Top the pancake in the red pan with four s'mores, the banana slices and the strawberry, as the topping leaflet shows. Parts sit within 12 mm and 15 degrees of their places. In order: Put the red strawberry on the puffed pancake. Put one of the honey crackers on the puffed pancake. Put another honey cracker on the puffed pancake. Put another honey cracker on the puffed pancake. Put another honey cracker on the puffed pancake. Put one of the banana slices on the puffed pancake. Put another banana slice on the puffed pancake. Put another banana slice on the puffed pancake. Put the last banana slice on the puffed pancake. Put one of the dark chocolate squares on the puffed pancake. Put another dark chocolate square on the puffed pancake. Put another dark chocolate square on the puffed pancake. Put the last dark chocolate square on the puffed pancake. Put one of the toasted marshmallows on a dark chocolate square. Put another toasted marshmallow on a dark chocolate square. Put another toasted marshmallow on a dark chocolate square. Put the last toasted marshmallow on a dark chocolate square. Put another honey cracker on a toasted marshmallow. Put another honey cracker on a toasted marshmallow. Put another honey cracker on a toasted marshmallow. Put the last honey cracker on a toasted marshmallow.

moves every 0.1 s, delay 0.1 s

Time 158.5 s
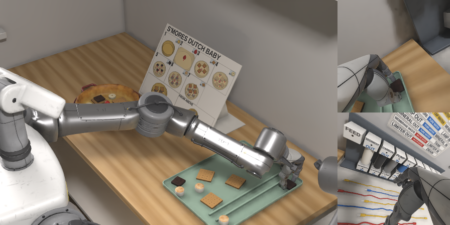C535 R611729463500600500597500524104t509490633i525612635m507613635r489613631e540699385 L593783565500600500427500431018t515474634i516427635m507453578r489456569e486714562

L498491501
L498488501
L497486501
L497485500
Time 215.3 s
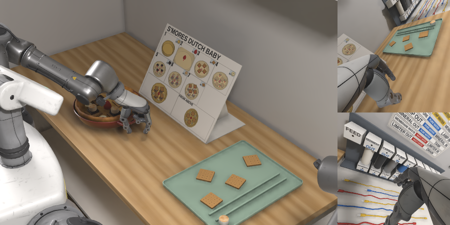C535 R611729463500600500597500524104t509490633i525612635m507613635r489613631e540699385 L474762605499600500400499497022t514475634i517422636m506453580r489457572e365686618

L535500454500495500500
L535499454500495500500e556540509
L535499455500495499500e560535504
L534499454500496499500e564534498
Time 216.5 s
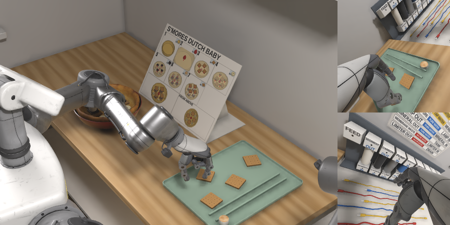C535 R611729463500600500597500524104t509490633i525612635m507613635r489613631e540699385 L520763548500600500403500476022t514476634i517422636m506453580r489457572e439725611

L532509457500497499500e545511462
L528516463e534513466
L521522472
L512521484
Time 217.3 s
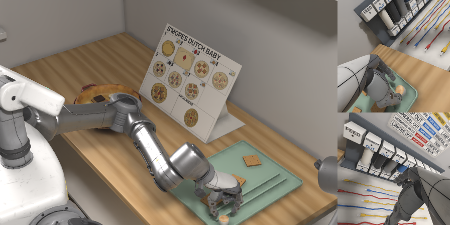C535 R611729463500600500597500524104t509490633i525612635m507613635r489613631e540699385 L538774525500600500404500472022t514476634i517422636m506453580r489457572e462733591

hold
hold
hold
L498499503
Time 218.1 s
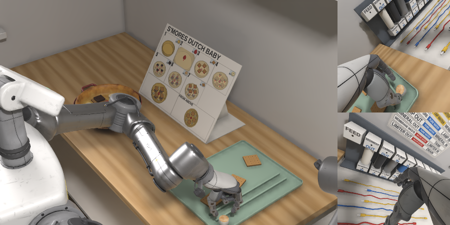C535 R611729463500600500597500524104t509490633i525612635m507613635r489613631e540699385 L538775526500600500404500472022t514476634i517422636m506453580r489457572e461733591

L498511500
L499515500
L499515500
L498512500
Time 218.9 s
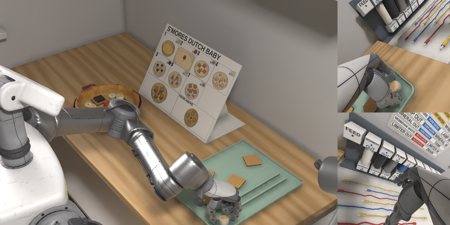C535 R611729463500600500597500524104t509490633i525612635m507613635r489613631e540699385 L538783525500600500404500472022t514476634i517422636m506453580r489457572e459738590

Lt500497500i499504500
Lt501493500i499506500
Lt502491500i500506499
Lt500496500i500507499
Lt500501500i500502500
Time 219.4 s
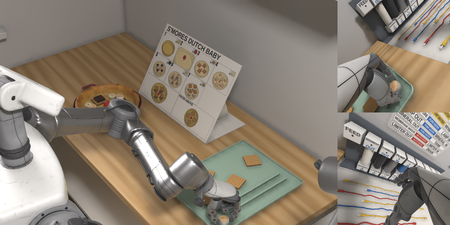C535 R611729463500600500597500524104t509490633i525612635m507613635r489613631e540699385 L538783525500600500404500472014t515470634i516427636m507453580r489457572e460738590

Lt500497499i501506499m500500498r500500498
Lt500494498m500500496r500500497
Lt501493498i501507498r500500497
L499498501t500493499m500500497r500500497
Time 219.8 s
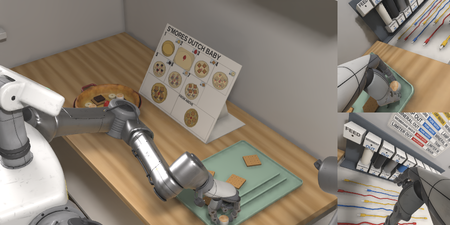C535 R611729463500600500597500524104t509490633i525612635m507613635r489613631e540699385 L538783525500600500404500472013t515470634i517429635m507453578r489457570e460738590

L499497501t500494499m500500497r500500497
L499495500t500494499m500500497r500500497
L498493500t500494499m500500497r500499497e503493501
L498490500m500500497r500499497
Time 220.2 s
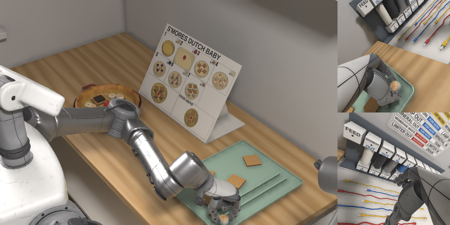C535 R611729463500600500597500524104t509490633i525612635m507613635r489613631e540699385 L538782525500600500404500472012t515469634i517430635m507453574r489457566e460738590

L499488501m500500497
L499486500t500494498r500499498
L498486500
L498489500
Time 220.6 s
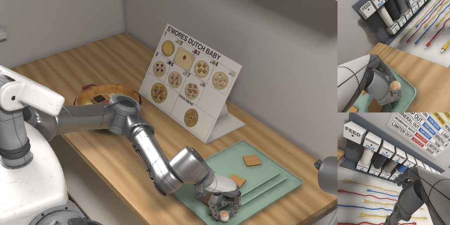C535 R611729463500600500597500524104t509490633i525612635m507613635r489613631e540699385 L538777526500600500404500472011t515469634i517430635m507453571r489455563e461735591

hold
hold
hold
L499489501
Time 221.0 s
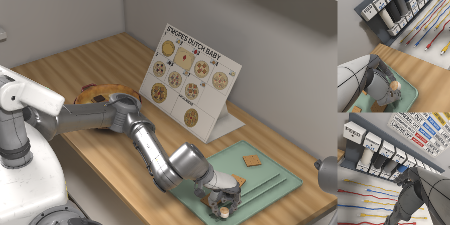C535 R611729463500600500597500524104t509490633i525612635m507613635r489613631e540699385 L538775525500600500404500472011t516468633i517430635m507453570r489455562e461733591

L497479504
L488474516
L479474529e480483527
L473481540
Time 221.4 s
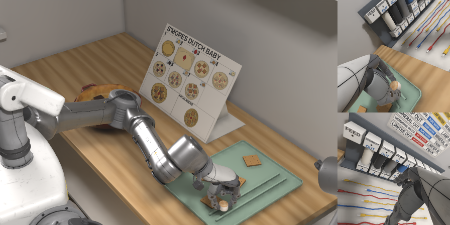C535 R611729463499600500597500524104t509490633i525612635m507613635r489613631e540699385 L536768528500600500404500472011t516468633i517430635m507453570r489455562e460730594

L470489545
L468496546
L469498546e453491531
L469500546e450489529
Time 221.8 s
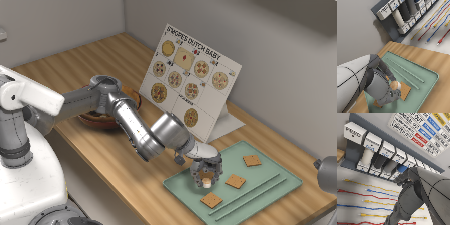C535 R611729463500600500597500524104t509490633i525612635m507613635r489613631e540699385 L524762546501600500404501472011t516468633i517430635m507453570r489455562e444726608

L468500546e447489526
L468499546e445487523
L469499546e445484519
L469499546e445481515
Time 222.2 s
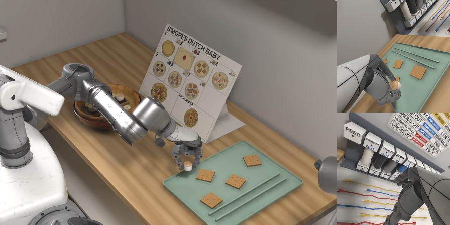C535 R611729463500600500597500524104t509490633i525612635m507613635r489613631e540699385 L511763565500600500404500472011t516468633i517430635m507453570r489455562e421721619

L469500546e446478511
L469500545
L469499545
L469499546
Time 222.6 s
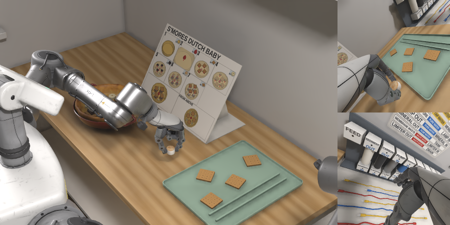C535 R611729463500600500597500524104t509490633i525612635m507613635r489613631e540699385 L498763585500600500404500472011t516468633i517430635m507453570r489455562e396711624

L469499546
L469499545
L469500545
L469499545
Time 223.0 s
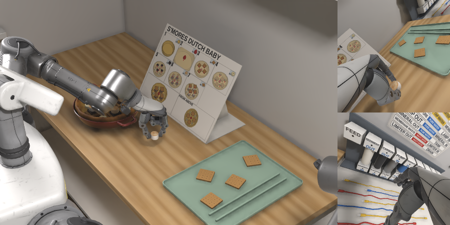C535 R611729463500600500597500524104t509490633i525612635m507613635r489613631e540699385 L485763604500600500404500472011t516468633i517430635m507453570r489455562e375699622

L469499546
L469499545
L469500545
L470499545
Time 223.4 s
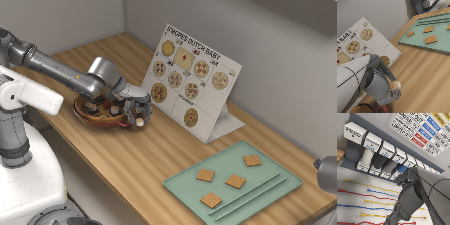C535 R611729463500600500597500524104t509490633i525612635m507613635r489613631e540699385 L472763624500600500404500472011t516468633i517430635m507453570r489455562e362685617

L469499545
L469499545
L469499545
L470499544
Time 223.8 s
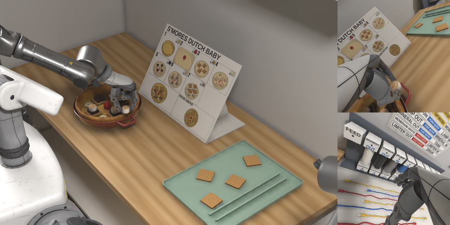C535 R611729463500600500597500524104t509490633i525612635m507613635r489613631e540699385 L458763643500600500404500472011t516468633i517430635m507453570r489455562e356677613

L470499544
L469500544
L469501544
L470503543
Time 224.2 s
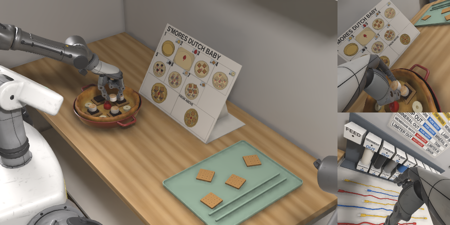C535 R611729463500600500597500524104t509490633i525612635m507613635r489613631e540699385 L445763662501600500404500472011t516468633i517430635m507453570r489455562e355675612

L472506541
L476510535
L480515527
L488519515
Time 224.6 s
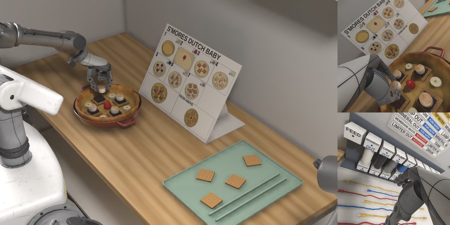C535 R611729464500600500597500524104t509490633i525612635m507613635r489613631e540699385 L434766680501600499404501472011t516468633i517430635m507453570r489455562e357680614

L495520505e509511506
L498516500e507507504
L500509499t501496499i500504499e504507503
L499505498t500499500i500501500
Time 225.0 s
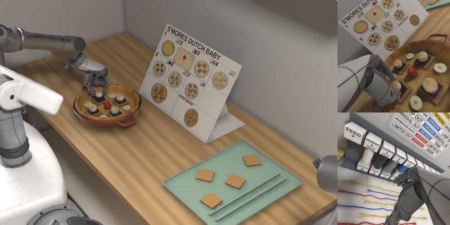C535 R611729464500600500597500524104t509490633i525612635m507613635r489613631e540699385 L431774684500600500404500472011t516468633i517430635m507453570r489455562e360684616

Lt500501500i500499500
hold
Lt500501500i500499500
Lt500501500i500499500
Lt499503500i500497500
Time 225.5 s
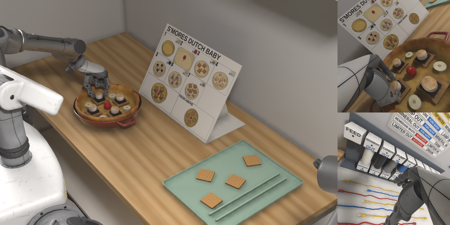C535 R611729463500600500597500524104t509490633i525612635m507613635r489613631e540699385 L431776684500600500404500472014t515470634i517428635m507453570r489455562e360685617

hold
Lm500500502r500501502
Lt500502500i500498500m500501506r500501505
Lm500500507r500501506
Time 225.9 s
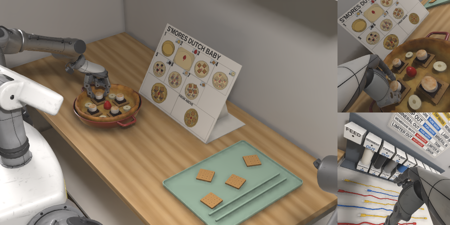C535 R611729464500600500597500524104t509490633i525612635m507613635r489613631e540699385 L431776684500600500404500472018t515473634i517425635m507453572r489456563e360685617

Lt500502500m500500503r500501506
Lm500500502
Lm500500502r500500502
Lr500500501
Lm500500502r500500501
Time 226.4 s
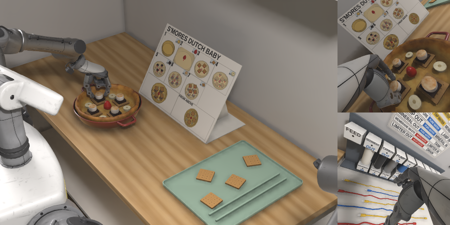C535 R611729464500600500597500524104t509490633i525612635m507613635r489613631e540699385 L431776684500600500404500472020t514475634i517424635m507453578r489457571e360685617

Lm500500502
L500498498
L500498497
hold
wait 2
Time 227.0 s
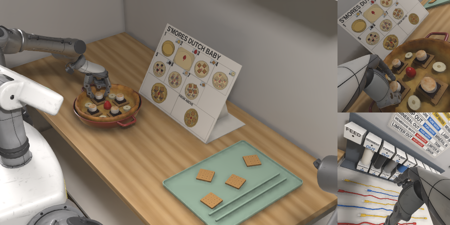C535 R611729463500600500597500524104t509490633i525612635m507613635r489613631e540699385 L431776684500600500404500472020t514475634i517424635m507453580r489457571e360685616

L499493499
L499486499
L500479499
L500476499
L500480499
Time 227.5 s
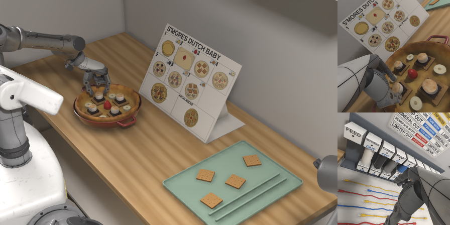C535 R611729464500600500597500524104t509490633i525612635m507613635r489613631e540699385 L431771684500600500404500472020t514475634i517424635m507453580r489457571e359683616

L499486499
hold
hold
hold
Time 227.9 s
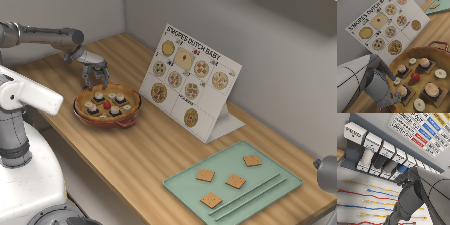C535 R611729463500600500597500524104t509490633i525612635m507613635r489613631e540699385 L431765684500600500404500472020t514475634i517424635m507453580r489457571e358680615

hold
Li500499500
Lt499504501i499494501
Lt497515502i499484502
Lt496523502i499477501
Lt496526499i500473498
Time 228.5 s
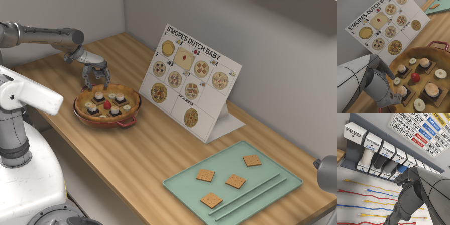C535 R611729464500600500597500524104t509490633i525612635m507613635r489613631e540699385 L431765684500600500404500472030t513481635i516416637m507453580r489457571e358680615

Lt497520497i501481497
hold
hold
hold
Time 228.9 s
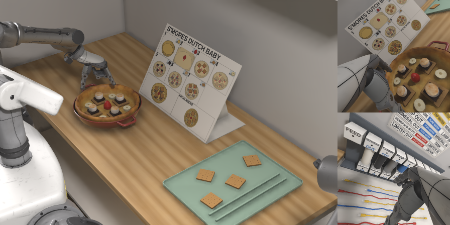C535 R611729464500600500597500524104t509490633i525612635m507613635r489613631e540699385 L431765684500600500404500472071t509508633i516389635m507453580r489457571e358680615

L505493493t500501500
L512488487t500499501i499500500
L523488476500498500500
L533491466500497500500t501496501i500502501
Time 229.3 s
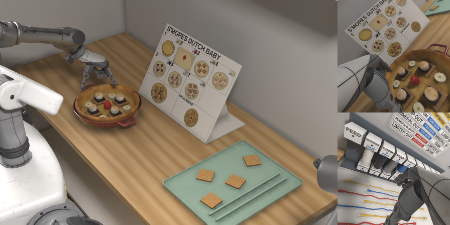C535 R611729464500600500597500524104t509490633i525612635m507613635r489613631e540699385 L433763681500600500404500472072t509510633i516390635m507453580r489457571e358679614

L539495460500495500500t500496501
L540498459500494500500t500493502i500506502m500500497r500500498
L541499458500493499500t500498500i500502500m500499500r500500501
L541499458500492499500t500498499i500503500m500500501r500500501
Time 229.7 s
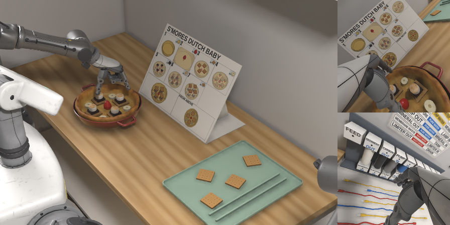C535 R611729463500600500597500524104t509490633i525612635m507613635r489613631e540699385 L449761666499600500406499465065t510504635i516393636m507453579r489457571e357677614

L540499459500492499500i500499499
L540499460501492499500t500498499i500498498
L541499460501492499500t501496500i500500498
L541499460500492499500t501495500i500504498e527525513
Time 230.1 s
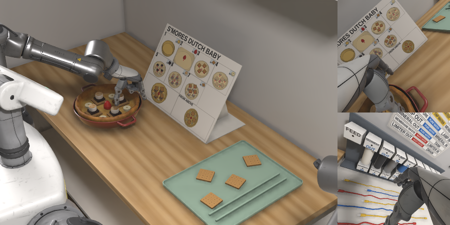C535 R611729463500600500597500524104t509490633i525612635m507613635r489613631e540699385 L467761649499600500411499455060t510502634i516398637m507453580r489457572e362684617

L540499460500493499500t501495500i500507499
L540499459500493500500t501494500i500504500
L540499459500492500500t501495499i500505498
L540499459500492500500t501495497i500506495
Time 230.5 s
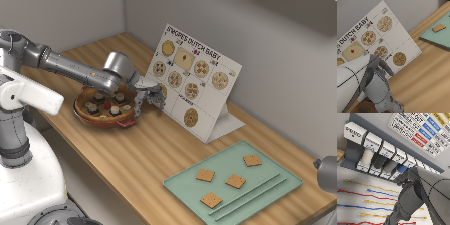C535 R611729463500600500597500524104t509490633i525612635m507613635r489613631e540699385 L485761632500600500417500445050t511495634i516404635m507453580r489457572e375695622

L540499459500493500500t501495495i500505495
L540499460500493500500t501495495i500504495e558527500
L540499460500492500500t501496498i500501500e561523496
L540499459500492500500t500495500i500506499m500500498r500500498e562520492
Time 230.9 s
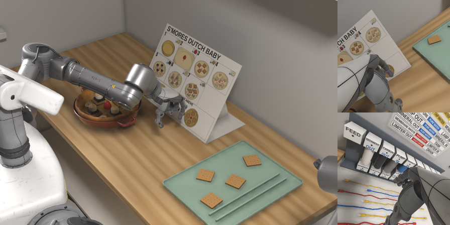C535 R611729463500600500597500524104t509490633i525612635m507613635r489613631e540699385 L502761616500600500424499436039t513488629i516412629m507453580r489457572e396708624

L540499459501493499500t500499499i500501500m500499500r501500500e563519487
L540499460501493499500t500497499i500503499m500500499r500500499e561517483
L540500460500493500500t500496499i501503499m500500497r500500497e560514479
L540500459500493500500t500496500e561511474
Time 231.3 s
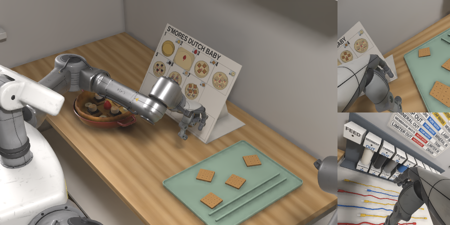C535 R611729463500600500597500524104t509490633i525612635m507613635r489613631e540699385 L520761599500600500432500427034t513484628i516415629m507453579r490457571e422715620

L539501459500492500500t500503499i500497499m500500502r500500502e557510471
L539504460500493500500i499495500e555509467
L538509461501495500500e549510465
L535515464501496499500e544510464
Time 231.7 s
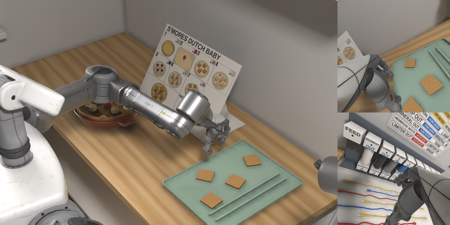C535 R611729463500600500597500524104t509490633i525612635m507613635r489613631e540699385 L538762582499600499440499420034t514484627i517414628m507453579r489457571e446719608

L527524473
L517532483
L506529493
L500521499500500499500
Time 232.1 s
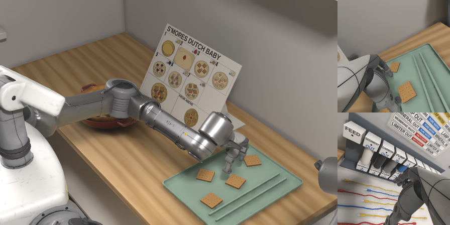C535 R611729463500600500597500524104t509490633i525612635m507613635r489613631e540699385 L551772569499600500443500418036t513486627i516413628m507453580r489457571e460725596

L498510501
hold
hold
hold
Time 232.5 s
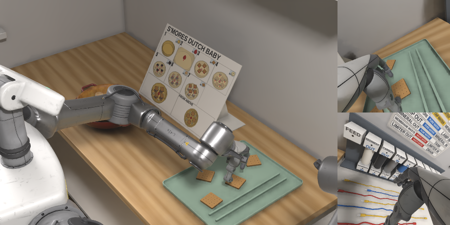C535 R611729463500600500597500524104t509490633i525612635m507613635r489613631e540699385 L551778569500600500443500418036t513486627i516413628m507453580r489457571e460728595

hold
hold
L498500501
L498500502
hold
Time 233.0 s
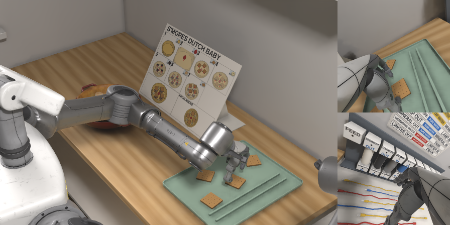C535 R611729463500600500597500524104t509490633i525612635m507613635r489613631e540699385 L551778569500600500443500418036t513486627i516413628m507453580r489457571e460728595

hold
hold
L498504501
L498509501
L498512500
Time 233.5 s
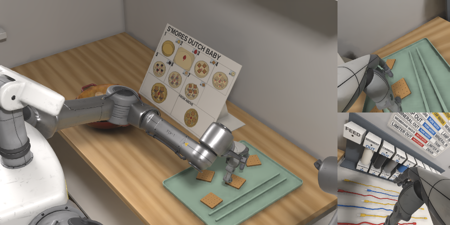C535 R611729463500600500597500524104t509490633i525612635m507613635r489613631e540699385 L551779570500600500443500418036t513486627i516413628m507453580r489457571e459729595

L498513500
L498512500
L499509501
L499505501
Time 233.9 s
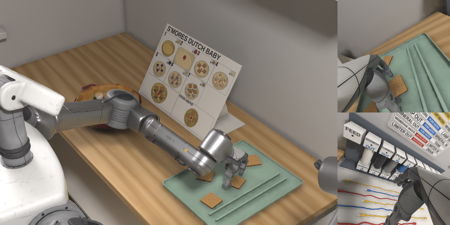C535 R611729463500600500597500524104t509490633i525612635m507613635r489613631e540699385 L551785569500600500443500418036t513486627i516413628m507453580r489457571e459732594

L498503500
L498503500
hold
L499503501t500498498i500502498
Lt501495496i500505496
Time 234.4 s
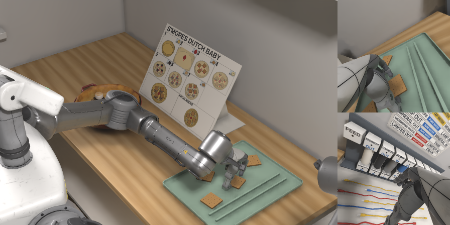C535 R611729463500600500597500524104t509490633i525612635m507613635r489613631e540699385 L551785570500600500443500418036t513485626i516413628m507453580r489457571e458733594

Lt502493496i501509496
Lt502492498i501505498
Lt500500502i500500501
Lt499500503i500502500m500500498r500500498
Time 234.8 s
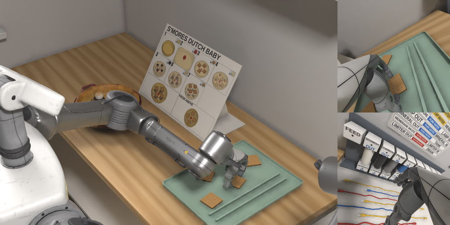C535 R611729463499600500597500524104t509490633i525612635m507613635r489613631e540699385 L551786570500600500443500418028t515480622i517418624m507453580r489457571e458733594

Li500504499m500500496r500500497
L499499500t499499501r500500497e501497500
L498498500m500500497r500500497e502496500
L498495500t500498499i501504499m500500497r500500497
